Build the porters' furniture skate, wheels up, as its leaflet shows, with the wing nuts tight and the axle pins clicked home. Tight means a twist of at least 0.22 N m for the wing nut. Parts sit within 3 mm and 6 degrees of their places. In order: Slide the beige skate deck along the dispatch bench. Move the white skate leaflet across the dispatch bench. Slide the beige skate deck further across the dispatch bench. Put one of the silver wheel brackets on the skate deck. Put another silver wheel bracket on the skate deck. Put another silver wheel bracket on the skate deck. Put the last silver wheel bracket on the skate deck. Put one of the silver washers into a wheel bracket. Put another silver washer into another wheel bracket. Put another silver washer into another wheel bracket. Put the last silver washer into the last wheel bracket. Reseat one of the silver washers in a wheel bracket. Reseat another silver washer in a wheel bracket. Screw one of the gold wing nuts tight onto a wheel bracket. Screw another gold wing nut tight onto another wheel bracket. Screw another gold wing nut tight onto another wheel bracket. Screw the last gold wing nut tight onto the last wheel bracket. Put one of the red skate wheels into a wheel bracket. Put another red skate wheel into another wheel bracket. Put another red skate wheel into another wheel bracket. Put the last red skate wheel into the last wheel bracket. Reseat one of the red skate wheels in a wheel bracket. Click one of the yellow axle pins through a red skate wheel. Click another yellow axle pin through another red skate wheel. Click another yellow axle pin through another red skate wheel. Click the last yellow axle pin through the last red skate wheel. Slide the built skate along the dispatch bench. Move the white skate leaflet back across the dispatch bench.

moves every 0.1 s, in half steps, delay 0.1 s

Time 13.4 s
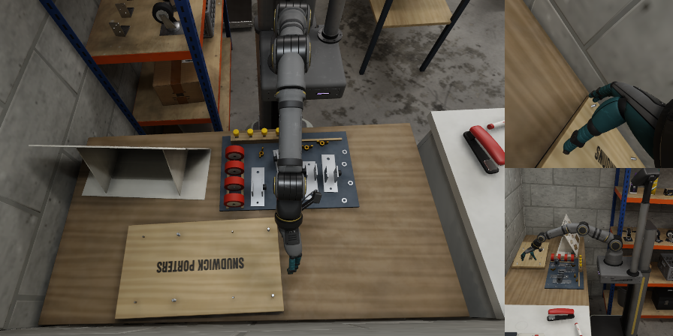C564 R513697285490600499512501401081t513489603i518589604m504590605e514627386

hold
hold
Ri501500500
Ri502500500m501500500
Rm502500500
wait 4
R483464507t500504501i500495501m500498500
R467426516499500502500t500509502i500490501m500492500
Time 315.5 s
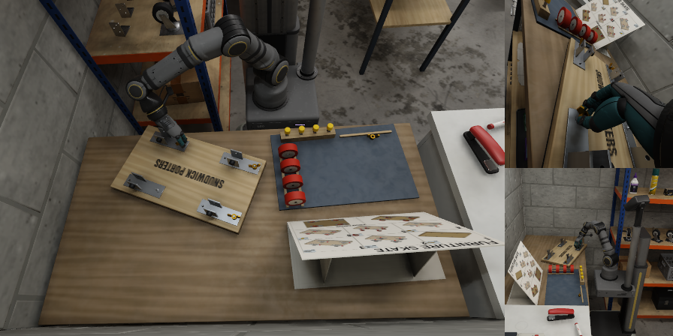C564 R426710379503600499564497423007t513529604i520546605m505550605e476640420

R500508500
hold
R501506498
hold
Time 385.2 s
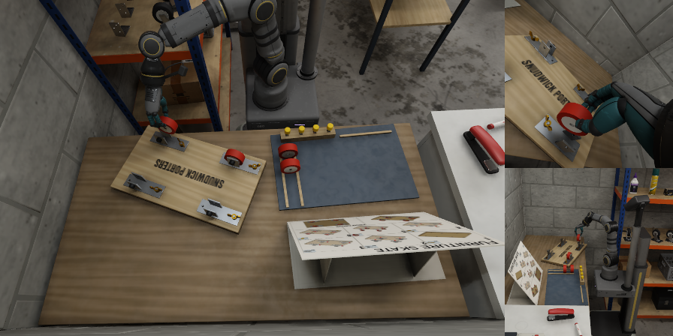C564 R418679380501600499469500405019t513522604i520553606m506554605e495630440

R454550519
hold
hold
hold
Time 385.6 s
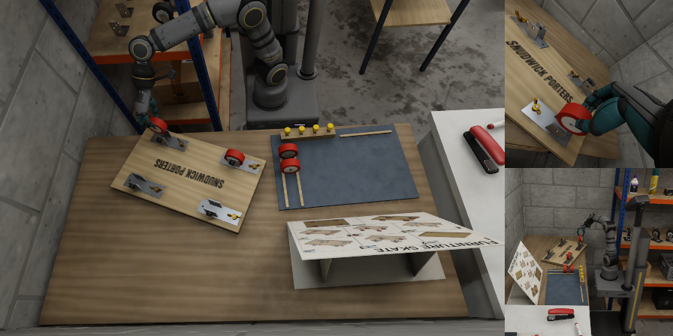C564 R409686384501600500466500406019t513522604i520553606m506554605e488631437

hold
hold
R500502496499502497500
R499508493497504494500
R498520495
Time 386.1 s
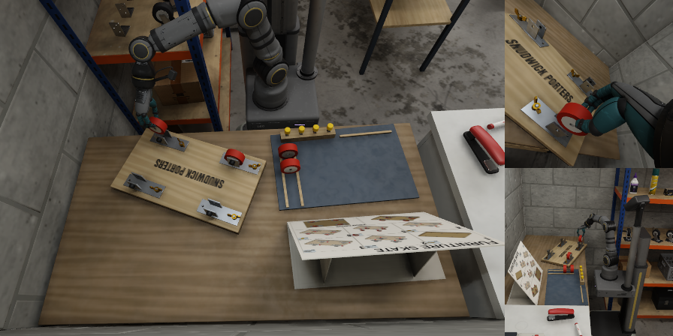C564 R409687384501600499466500406019t513522604i520553606m506554605e488631437

R500532496
R501540498499502497500
R501544498
R501544498
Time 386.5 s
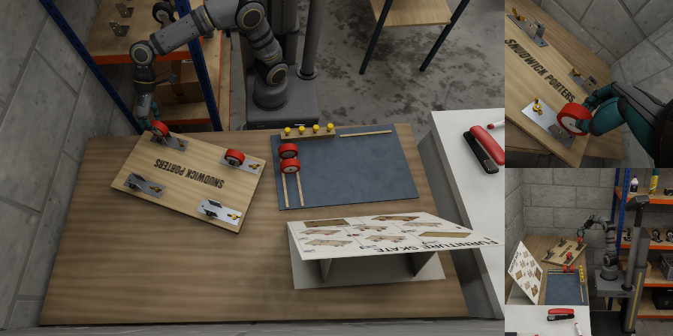C564 R409690383503600498464499407019t513522604i520553606m506554605e487632436

R500542500
R500536500
R500530500
R501520498
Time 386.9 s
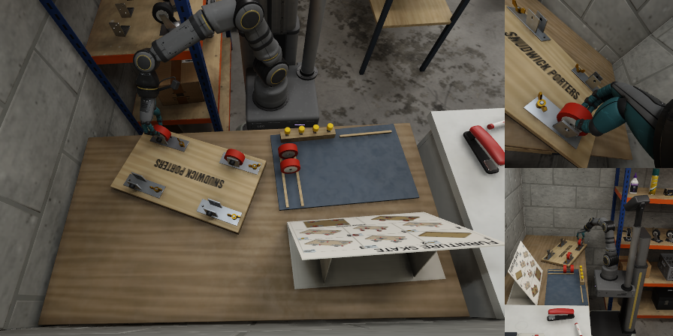C564 R409697383504600498464500407019t513522604i520553606m506554605e485632436

hold
hold
hold
hold
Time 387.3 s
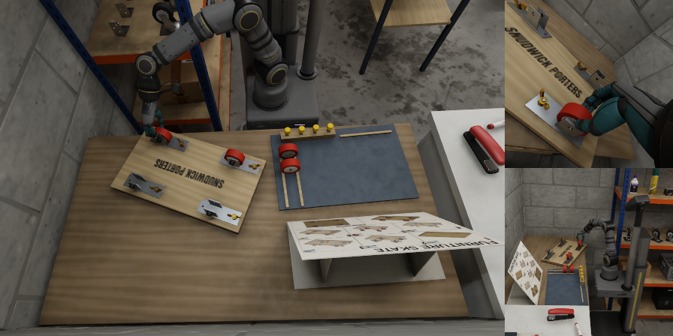C564 R409699383504600498464500407019t513522604i520553606m506554605e485632436

Rt502515496i499492497m499493497
R500500500500498500500t501505499i500497499m500498499
Rt500499500i500501500m500501500
R498500499500500500500t500499500i500501500m500501500
Rt500499500i500502500m500502500
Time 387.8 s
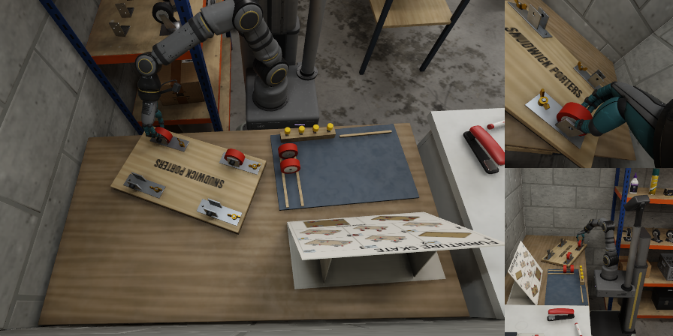C564 R409699383504600498464499407021t513521605i521554606m506555605e485632436

R499496497t500498500i500502500m500502500
R501476498t500495500i499507500m500506500
R508454497t500490500i499512500m500511500
R538444488499496497500t500490500i500512500m500512500
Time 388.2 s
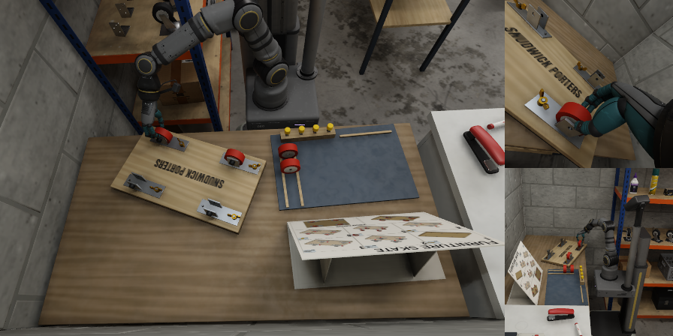C564 R409699383504600498464500407027t513518605i520558606m506558605e485632436

R576450479499490493500
R621466466499484488500t500497500m499504500
R652482460498482486500
R668492455499480484500
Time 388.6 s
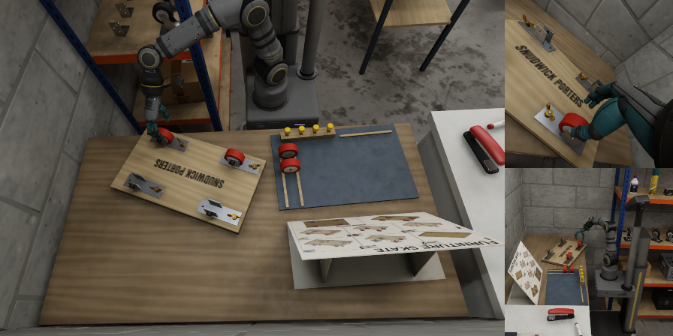C564 R418691381506600498467500405048t513509605i520569606m506570605e491631438

R676498452499478481500
R679500451499478481500e573498538
R681500452499478481500e567502535
R681500452499478481500e562504532
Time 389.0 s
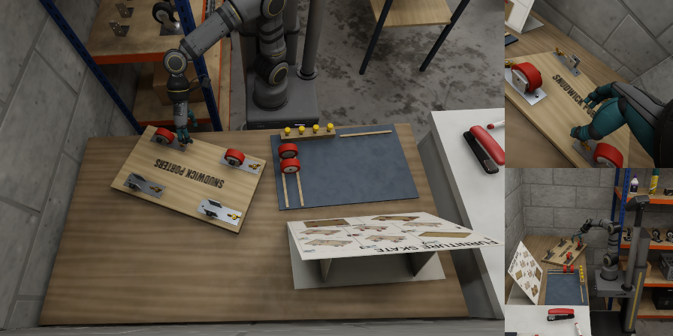C564 R444690374515599498478501403049t513509605i520570606m505570605e503629445

R681502452499478481500
R679502451499478481500
R679502451499478481500
R679500451499478481500
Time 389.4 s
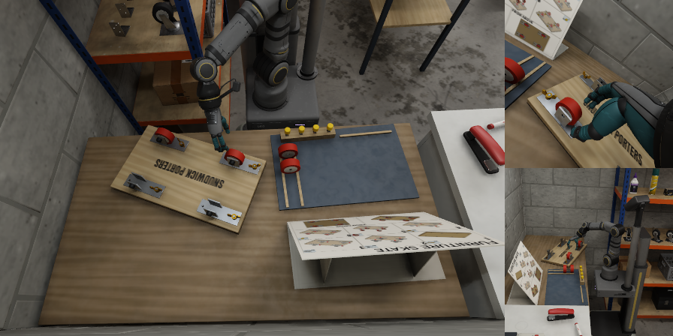C564 R471690366523597499489502401049t513509605i520570606m505570605e512630450

R681500452499478481500
R679504451499478481500
R673512453498478483500
R638540461498482486500
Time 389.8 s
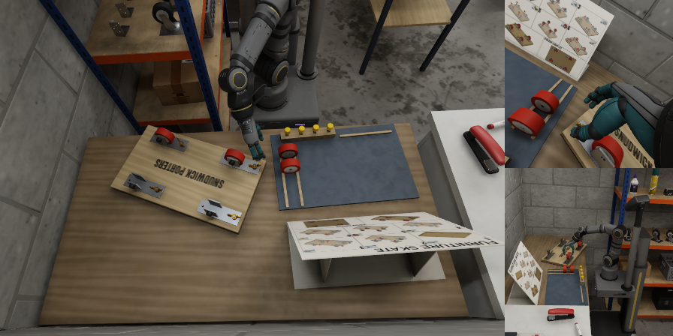C564 R498690359532595502500502400049t513509605i520570606m505570605e514630453

R597564474498488490500
R552562487499494493500
hold
hold
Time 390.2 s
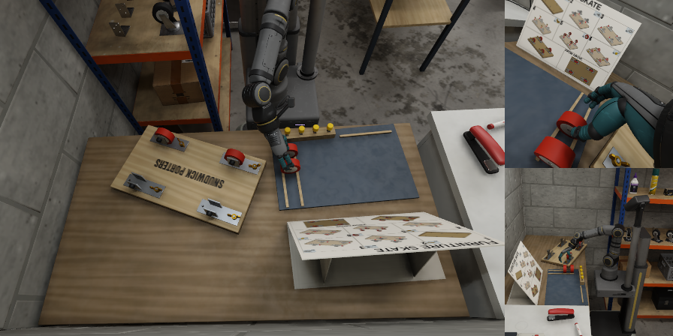C564 R516697354537593504508501400049t513509605i520570606m505570605e512630450

hold
hold
hold
R498512499t500504500i500498500m500497500
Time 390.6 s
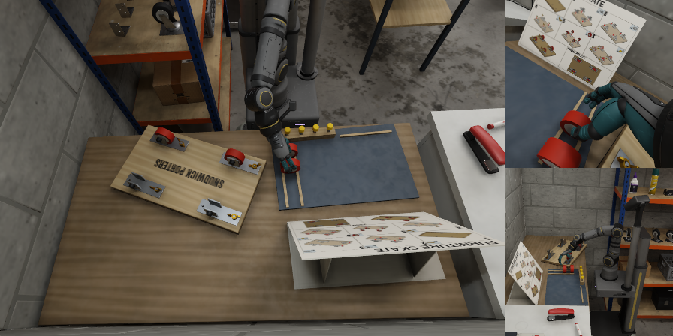C564 R517700354538592504508500400049t513509605i520570606m505570605e511630449

R496522498498502499500t500506500i500496500m500495500
R496530498m500495500
R496528498t500505500i500495500m500495500
R498522499t500504500i500494500m500495500
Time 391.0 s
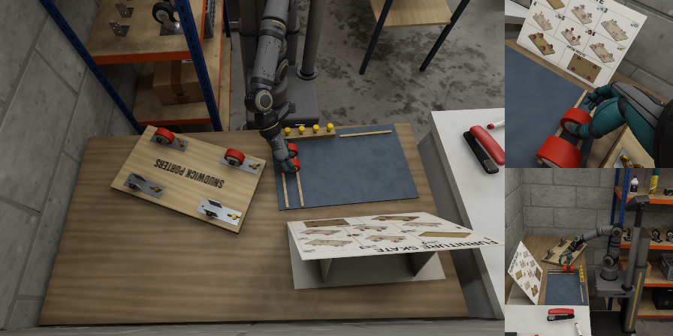C564 R517703354538592503508500400039t513514605i520566606m505565606e510629449

Rt500504500i500494500m500495500
Rt500504500i500493500m500495500
Rt500504500i500493500m500494500
Rt500505500i500493500m500494500
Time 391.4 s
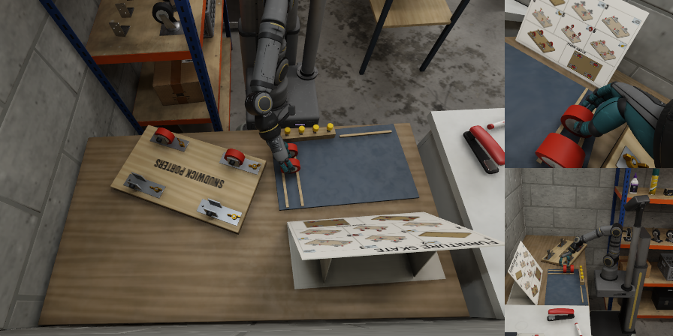C564 R517705354538592503508500400028t513518605i520558606m505559606e510629448

Rt500505500i500493500m500494500
Rt500501500i500497500m500494500
Rt500505499i499496499m500498499
Rt501513496i498493497m500496497
